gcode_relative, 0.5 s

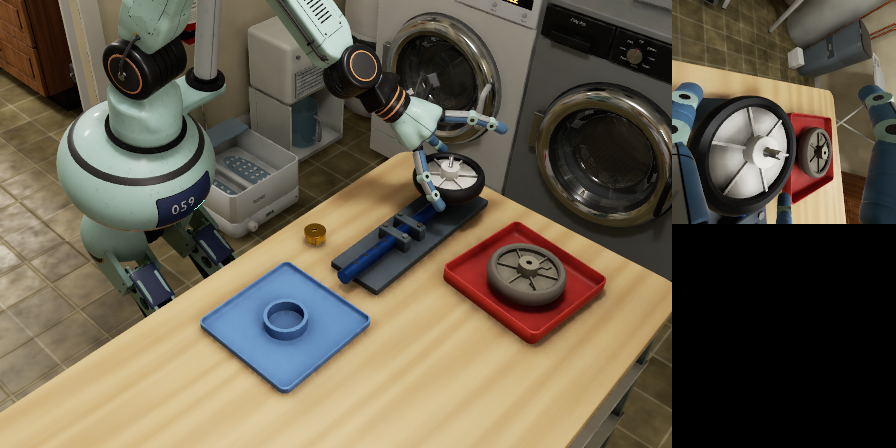R 568 191 118, 65 45 -61, 74 -54 39, 142, tips 0 -92 141, 75 44 143, -87 50 135. Camera 1061 -766 861, -48 59 -65, 77 64 3

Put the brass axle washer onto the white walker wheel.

G91 G1 X0.1 Y0.0 Z21.3
M100 (middle) 6.4 -4.6 5.8
